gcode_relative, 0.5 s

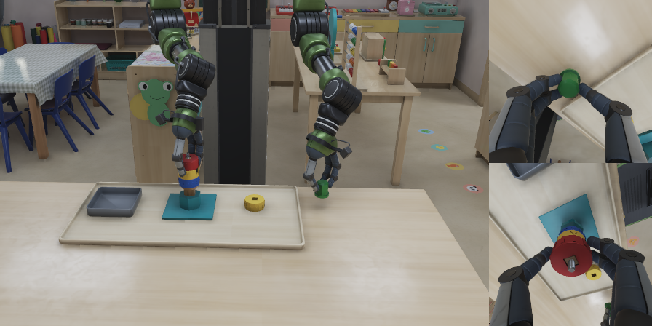R 552 -84 131, 0 0 -100, -95 30 0, 49, tips 0 -33 146, 12 32 147, -12 33 147. L 528 260 73, -4 5 -100, 67 -74 -7, 20, tips 0 18 145, 12 -21 146, -12 -17 146. Base. Camera 1701 101 671, -91 -3 -42, -4 100 1

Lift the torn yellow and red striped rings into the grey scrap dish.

T1 G91 G1 X-0.3 Y-0.2 Z11.6 A0.0 B0.0 C0.0 S31.2
T1 M100 (thumb) 0.0 13.3 -4.3
T1 M100 (index) 0.0 -9.5 -2.3
T1 M100 (middle) 0.0 -9.3 -2.3
T2 G91 G1 X0.0 Y0.0 Z0.0 A0.0 B0.0 C0.0 S5.4
